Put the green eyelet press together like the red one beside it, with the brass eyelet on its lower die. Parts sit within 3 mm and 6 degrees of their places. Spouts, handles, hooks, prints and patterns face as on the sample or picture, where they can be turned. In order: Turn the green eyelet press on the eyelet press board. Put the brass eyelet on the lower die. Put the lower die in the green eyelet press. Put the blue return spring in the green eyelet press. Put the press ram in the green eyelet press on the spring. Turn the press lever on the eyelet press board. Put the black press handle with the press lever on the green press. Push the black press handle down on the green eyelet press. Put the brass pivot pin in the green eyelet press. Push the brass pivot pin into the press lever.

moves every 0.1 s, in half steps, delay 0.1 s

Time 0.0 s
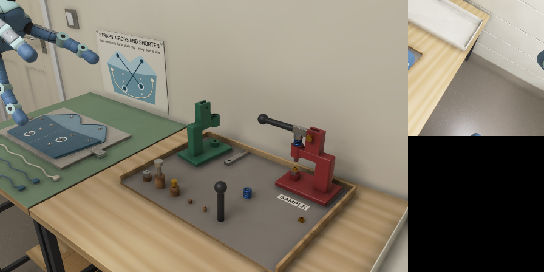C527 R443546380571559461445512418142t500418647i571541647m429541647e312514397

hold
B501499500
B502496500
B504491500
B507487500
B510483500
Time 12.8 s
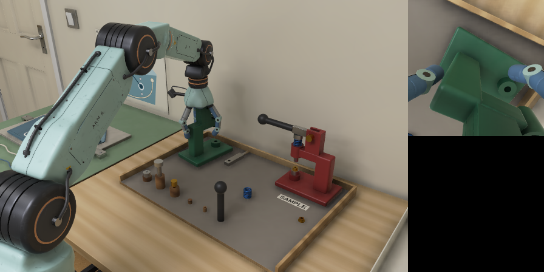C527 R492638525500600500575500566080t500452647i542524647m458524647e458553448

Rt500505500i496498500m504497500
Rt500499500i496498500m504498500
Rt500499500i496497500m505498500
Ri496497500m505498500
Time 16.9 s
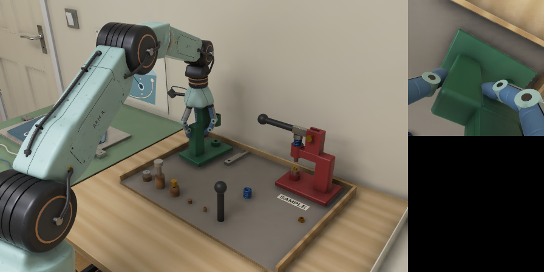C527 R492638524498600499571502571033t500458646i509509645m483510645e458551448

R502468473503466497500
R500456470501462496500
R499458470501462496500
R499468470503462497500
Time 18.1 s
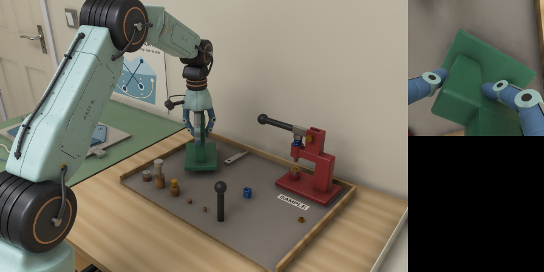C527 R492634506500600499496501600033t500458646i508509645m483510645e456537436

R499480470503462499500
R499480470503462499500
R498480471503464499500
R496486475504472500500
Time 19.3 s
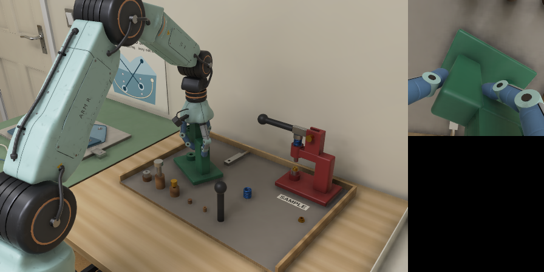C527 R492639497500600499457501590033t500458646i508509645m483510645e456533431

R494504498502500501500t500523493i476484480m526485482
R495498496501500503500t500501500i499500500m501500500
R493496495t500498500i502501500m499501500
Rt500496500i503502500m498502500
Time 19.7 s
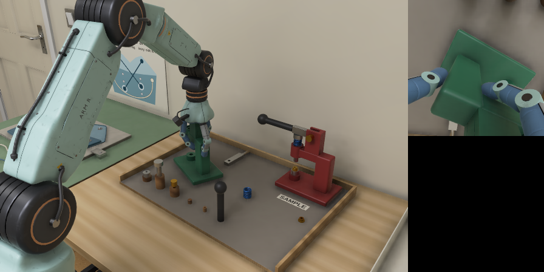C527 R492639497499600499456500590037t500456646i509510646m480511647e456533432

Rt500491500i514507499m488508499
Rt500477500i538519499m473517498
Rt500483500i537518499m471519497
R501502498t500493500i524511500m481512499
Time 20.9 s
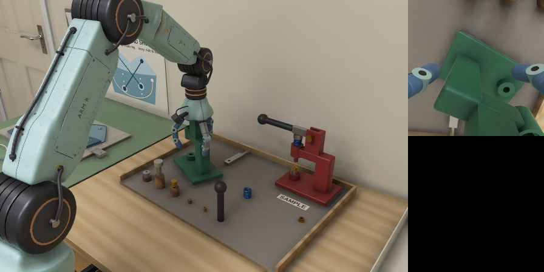C527 R491635497499600500457500590090t500447646i545527647m454527646e455532430

R500432500
R502430501
R503430499499500497500
R501442498
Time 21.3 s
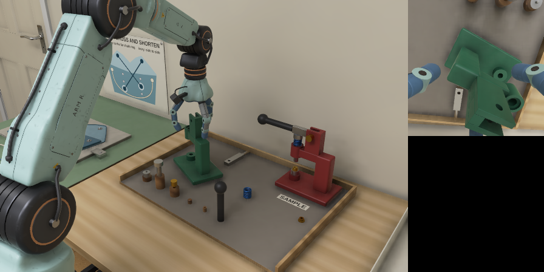C527 R491621497499600500457500590090t500447646i545527647m454527646e453528426

R500456500
R499476502
hold
hold
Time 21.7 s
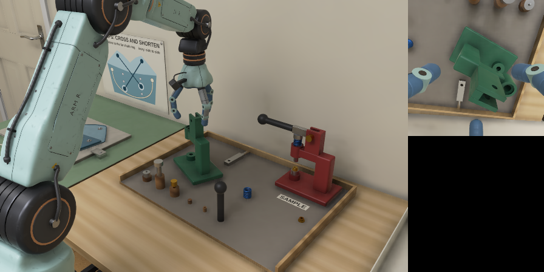C527 R491613497500600499457501590090t500447646i545527647m454527646e452526424

hold
R500486500
R500474500
R500480500
R500492500
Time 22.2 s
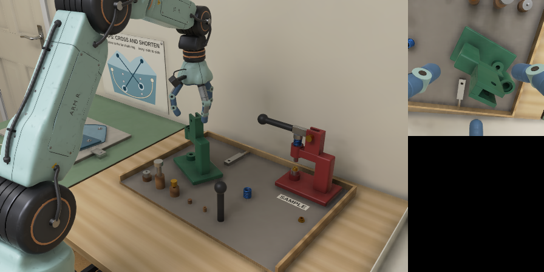C527 R491610497500600499457501590090t500447646i545527647m454527646e451526424

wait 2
Ri501500500
Rt500496501i504502501m497502501
Rt500486503i512507502m489506502
Rt500480502i520511501m480511501
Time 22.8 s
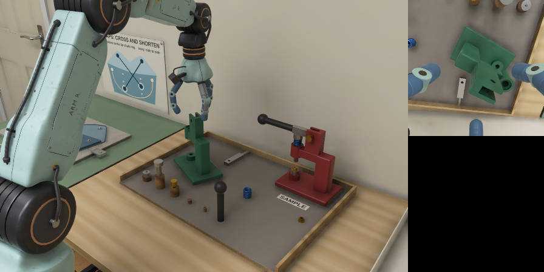C527 R491609497500600499457501590094t500445647i547528647m452528647e451526423

Rt500478499i521512499m479512499
Rt500484498i515508498
Rt500490498
hold
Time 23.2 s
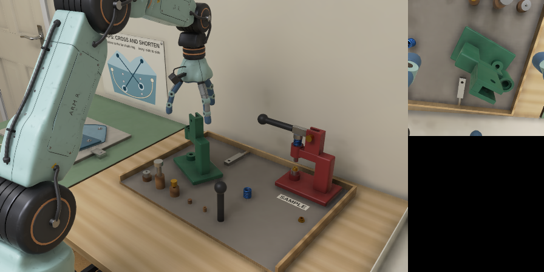C527 R491609497500600499457501590141t500422647i568540647m431540647e451526423

hold
hold
R514510486506504496500t500506500i495497500m505497500
R532520471514510490500t500513500i490494500m510494500
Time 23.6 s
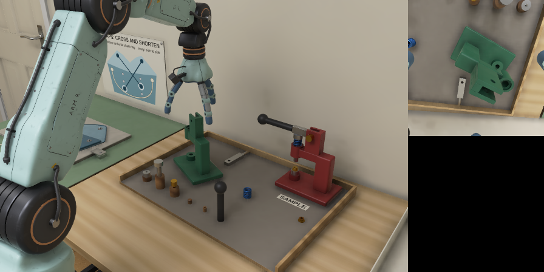C527 R491609497500600499457501590142t500418646i571541647m430541647e451526423

R548530456522516487500t500512500i490495500m510494500
R559536445526518482500t500510500i491495500m509495500
R565540441527520480500t500506500i491495500m509495500
R567542442526520482500t500505500i491495500m510494500
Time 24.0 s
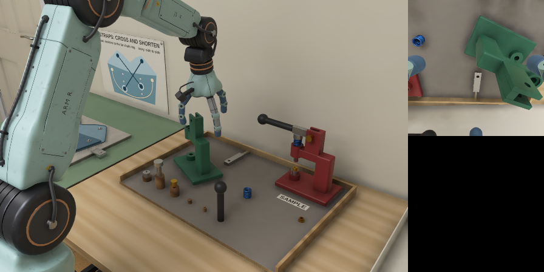C527 R501615489510599514466491594122t500431647i560535647m441534647e450520414

R569544440520520486500t500505500i491495500m510494500
R568542442515520488500t500506500i491495500m510494500
R566542443510522491500t500507500i491495500m510494500
R568544442506522496500t500508500i491495500m510494500
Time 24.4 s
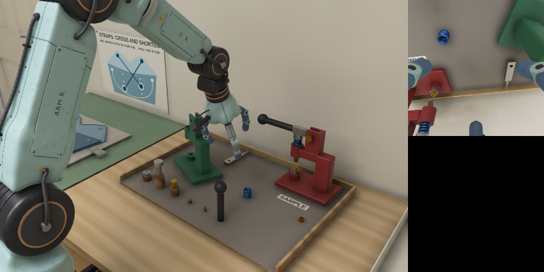C527 R518626475525593527480478595097t500439647i548528647m453527647e452519408

R570544443502522501500t500508499i490494498m510494495
R570544443498522506500t500509500i490494494m510494491
R568542444494522511500t500509500i490494490m511494487
R570542443491522514500t500511498i489494488m510494490
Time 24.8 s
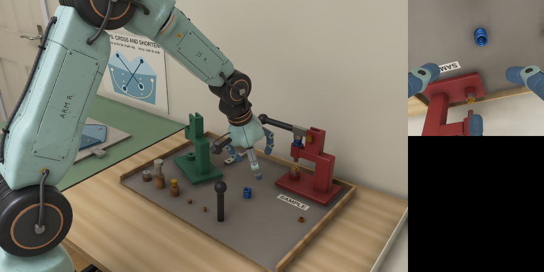C527 R533635462527594523497477597071t500449646i536521644m467519641e462523410

R570540445487522519500t500512493i490494491m510495494
R572542444485522524500t500512489i490494495m509495498
R570542445484520526500t500511488i492495498m505497499
R563538451484518526500t500510492m504498499
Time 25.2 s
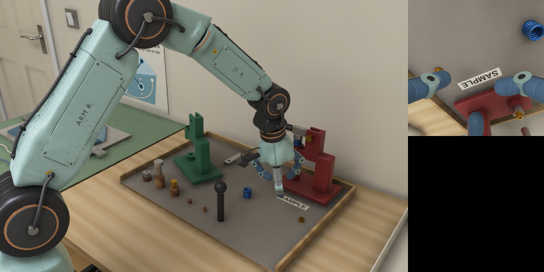C527 R547643451517598512514486598046t500463640i525514633m477514633e474531412

R549530461485516522500t500508497m502499500
R536522473490512515500t500506499
R518510485t500505500
Rt500497502i499500500m501499500
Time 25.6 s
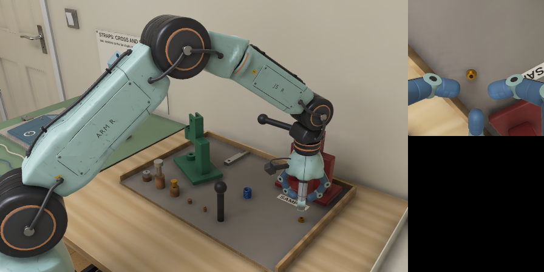C527 R558650442500600501527499596032t500473633i520511632m480512633e488544413

R498500499500500500500t500503500
R499500502
hold
R500502500m499500500
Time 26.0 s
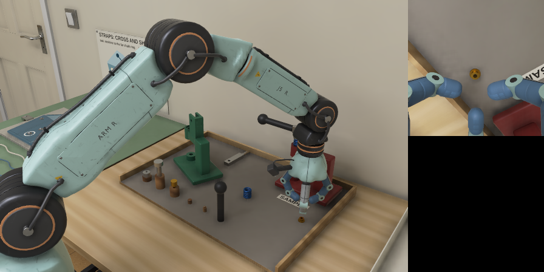C527 R558650441499600500527500596029t500476633i519511632m481511633e489545413

R500514500
R501526503499500497500
R501520503
hold
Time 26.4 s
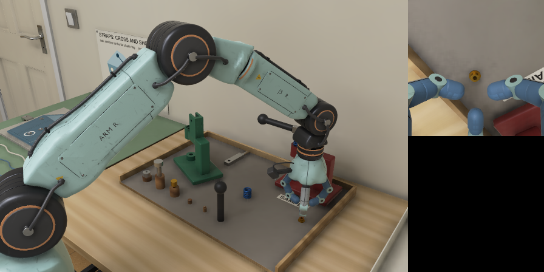C527 R558653441500600500527500596028t500478633i519511632m481511633e489546413

hold
R500500500
R500504500
R498518499
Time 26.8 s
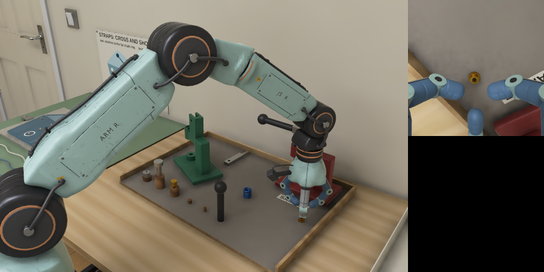C527 R558654442501600500527500596028t500478633i519511632m480511633e489546413

R494532498499498502500
R494536498
R498532499
R500518500
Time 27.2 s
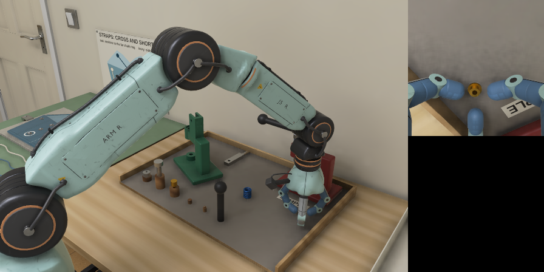C527 R557661441500600500526500596028t500478633i519511632m480511633e491549414

hold
R500500500
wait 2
R500504500
R500508500
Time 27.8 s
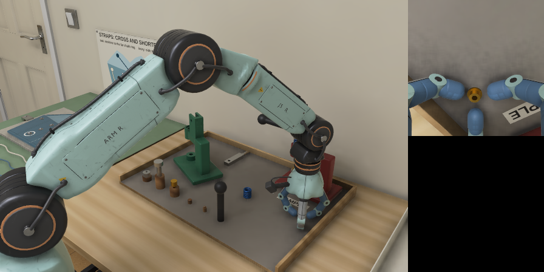C527 R557663441500600500526500596028t500478633i519511632m480511633e492550415

R500510500
R500510500
R500500500
Ri501500501m500501501
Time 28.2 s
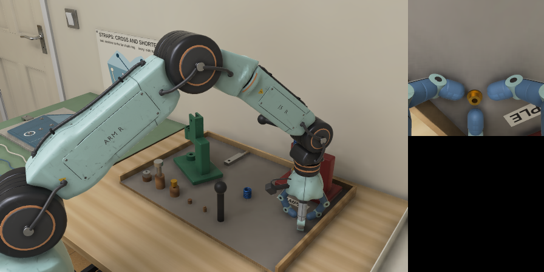C527 R557663441500600500526500596028t500478632i519511632m480511632e492550415

hold
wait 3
Rt500505500i496497500m505498500
hold
Rt500505500i495497500m505497500
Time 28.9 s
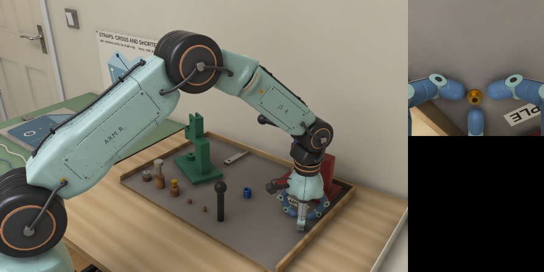C527 R557663441500600500526500596025t500480633i518510633m482510633e492550415

Rt500504500i495498500m504497500
Rt500503500i495498500m504497500
Rt500504500i495498500m504497500
R500502500t500504500i496497500m505497500
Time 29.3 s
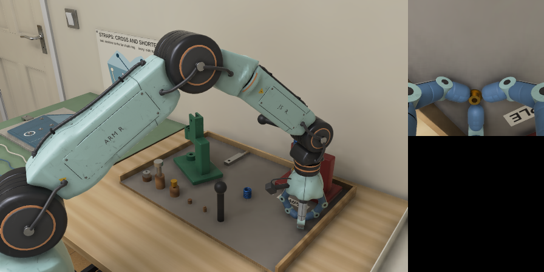C527 R557663441500600500526500596015t500485633i513508633m487508633e492550415

Rt500504500i496497500m505498500
Rt500500499i498499499m502499499
Rt500503497i496497496m504498496
R500502500i495497495m505497495
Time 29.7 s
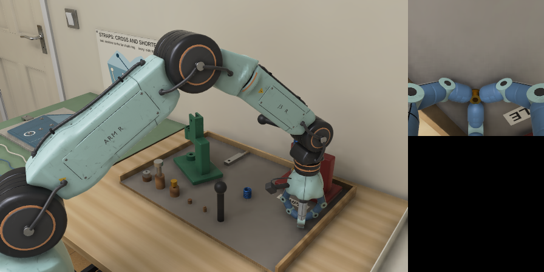C527 R557663441500600500526500596010t500486634i511507634m488506634e492550415

Ri495497496
hold
R500502500
hold
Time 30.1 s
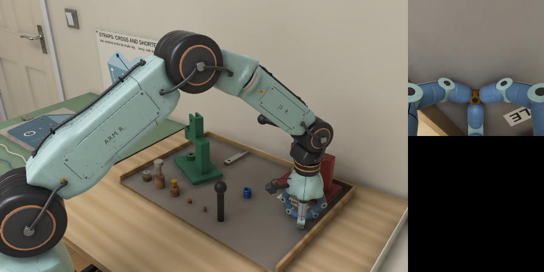C527 R557663441500600500526500596011t500486633i511506633m488506633e492550415

hold
R500492500
R500480500
R500462500503500497500
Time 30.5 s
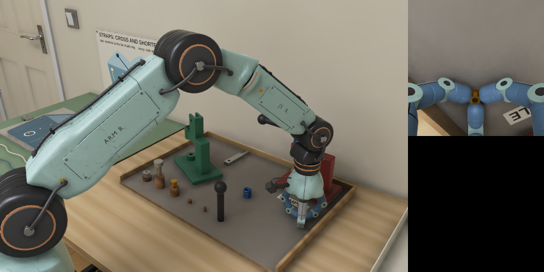C527 R557662441500600500526500596011t500486633i511506633m488506633e492550415

R498446499505498491500
R496430499510496478500
R493422502515494465500
R476420508519490460500
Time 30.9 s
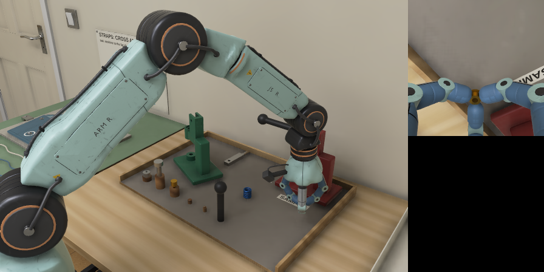C527 R557649441512599506524492597011t500486633i511506633m488506633e485541412

R456428516518488462500
R434452529513488477500
R417480540505488493500
R410494546501490503500
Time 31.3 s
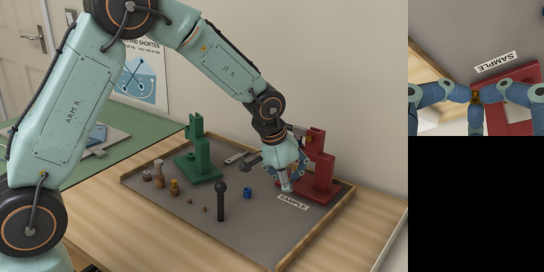C527 R546636446532593519512476596011t500486633i511506633m488506633e467525406

R408498547500490506500
R409500545500488506500
R409500545500488506500
R408500547502488507500
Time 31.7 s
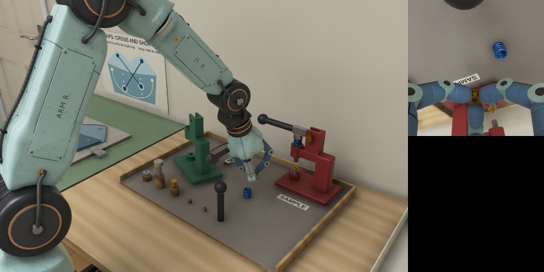C527 R524636458527594521504477597011t500486633i511506633m488506633e454519406

R409500545502488507500
R409500545500488506500
R409502545500490506500
R406500546500490506500
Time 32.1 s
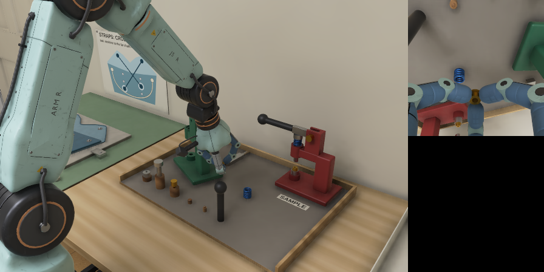C527 R506636466522595523497477597011t500486633i511506633m488506633e449517406

R406500546500488506500
R409500545502488507500
R408500547502488507500
R408500547500488506500
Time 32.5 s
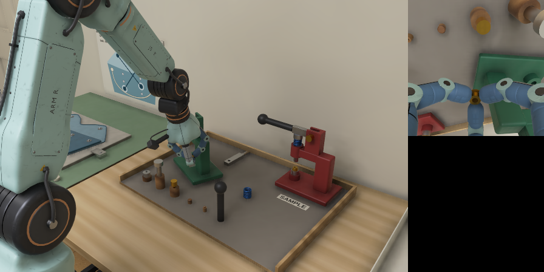C527 R483636477516595525489476597011t500486633i511506633m488506633e443516407

R406500546500488506500
R407500544502490507500
R409504545499490508500
R418520542488488508500
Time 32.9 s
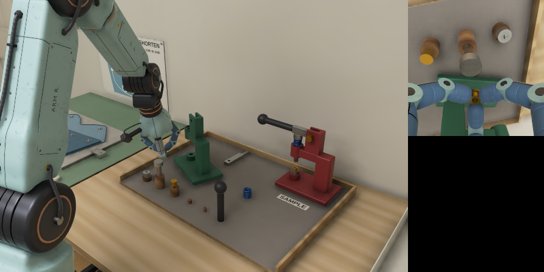C527 R463636487510596526482476596011t500486633i511506633m488506633e440516410

R433538537479486511500
R459556525468488512500
R485566512464492510500i494498497m504497497
R499560504476496508500
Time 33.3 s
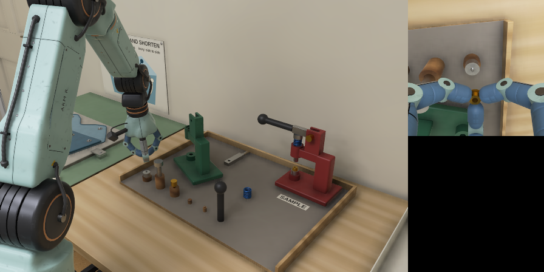C527 R453647492502600505476496597011t500486633i511506633m488506633e441525427

R502546501
R503524499
R501508498500500500500
hold
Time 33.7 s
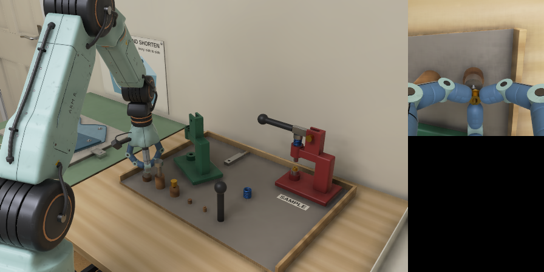C527 R453654492500600500475499597011t500486633i511507633m488506633e442529432

hold
R499502497498500499500
R498504495497500501500
R498504495
hold
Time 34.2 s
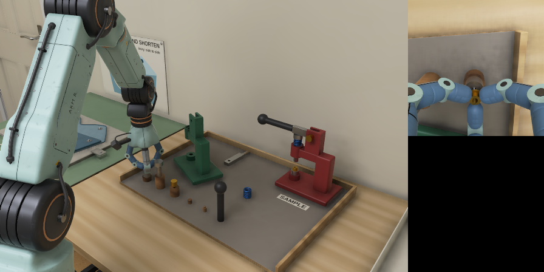C527 R453654491499600499475501597011t500486633i510507633m488506633e442529432

hold
hold
R500502500
R500506500
R500508500
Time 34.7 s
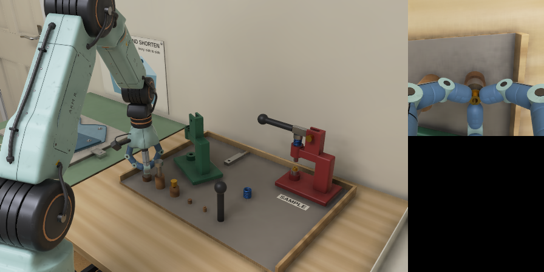C527 R453655491499600499475501597011t500486633i510507633m488506633e443529432

R500508500
R500508500
R500508500i496497496m506498497
R500506500
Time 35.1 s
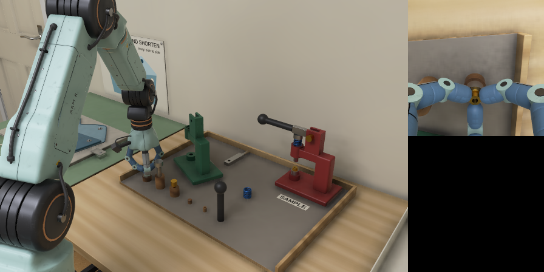C527 R453656491499600499475501597011t500486633i510507633m488506633e443530433

R500500500
hold
hold
hold
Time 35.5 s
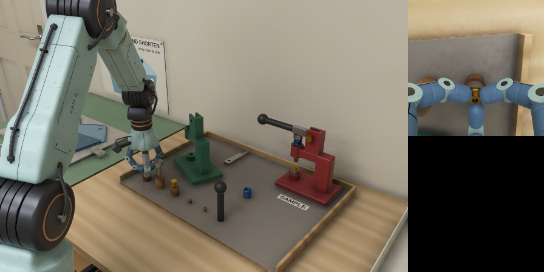C527 R453656491499600499475501597011t500486633i511507633m489507633e443530433

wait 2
Rt500502499i496498498m503498498
Rt500501500i499500500m501500500
Rt500498500i501501500m499501500
Rt500496500i503502500m497502500
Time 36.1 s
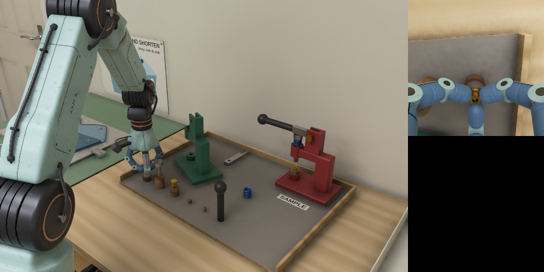C527 R453656491499600499475501597011t500486633i511507633m489507633e443530433

Rt500493500i507504500m493504500
Rt500493500i507504500m492504500
Rm494503500
Rt500498500
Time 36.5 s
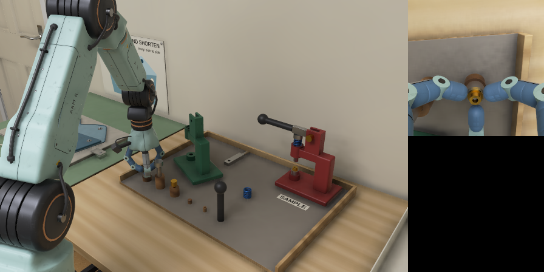C527 R453656491499600499475501597023t500480633i516510633m484510633e443530433

hold
hold
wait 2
R500486500
R501474498
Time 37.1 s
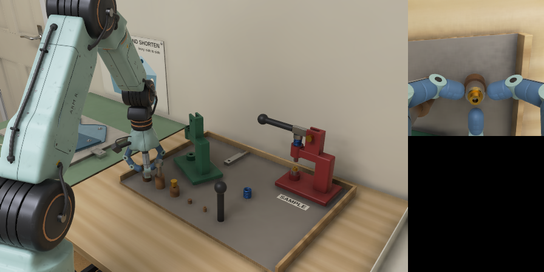C527 R453656491499600499475501597028t500478633i519511633m481511633e443530433

R499470497
R498474499497500501500
R500486500
R502496501500500500500
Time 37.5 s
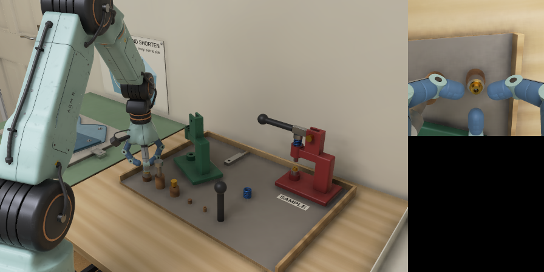C527 R452650491499600498475501597028t500478633i519511633m481511633e442528430

R500500500
hold
Ri501500500
Rt500493506i507504506m494503506
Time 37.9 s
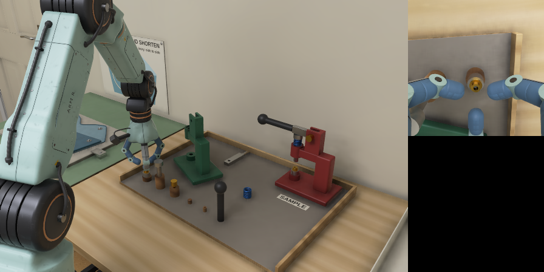C527 R452650491499600498475501597028t500478633i519511633m481511633e442527430

Rt500476514i522513515m478513515
Rt500455515i537521515m463521515
Rt500452508i543525508m457525508
Rt500464500i533519500m467519500
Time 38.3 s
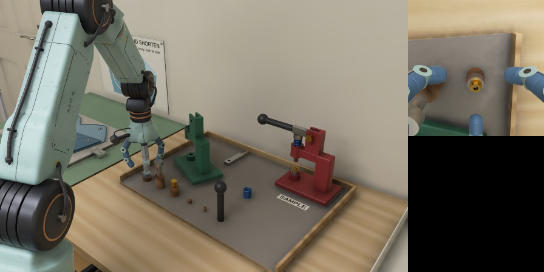C527 R452650491499600498475501597107t500437649i553530649m447530649e442527430

Rt500481497
hold
hold
hold
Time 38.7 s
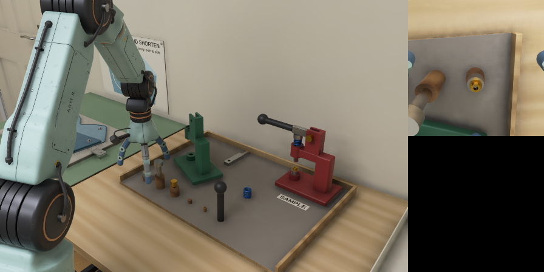C527 R452650491499600498475501597142t500418646i571541647m429541647e442527430

R500496500499494491500t500506501i495497500m505497500
R499490502496488483500t500514500i490494500m510494500
R496488500495484474500i490494500m510495500
R496488500496480471500t500509499i491495499m509495499
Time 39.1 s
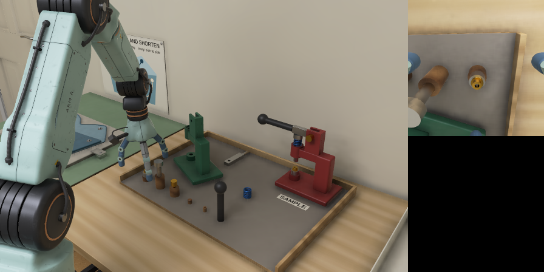C527 R453649491510599496468507595126t500430647i562536647m438536647e439527430

R496488500499482474500t500505500i491495500m509495500
R498492499501488481500t500504500i491495500m509495500
R500496500500494489500t500505500i490494500m510494500
Rt500506500i490494500m509494500
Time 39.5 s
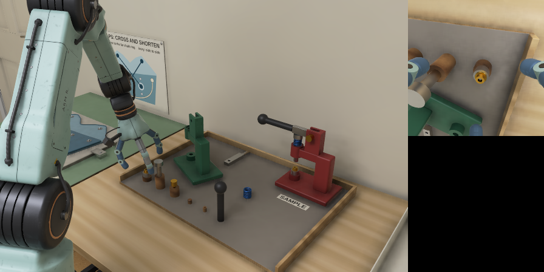C527 R452647491525597498460512591106t500436647i551530647m448530647e436526430

Rt500508500i490494500m509494500
Rt500508500i490494500m510494500
Rt500508500i490494500m510494500
Rt500508500i490494500m510494500
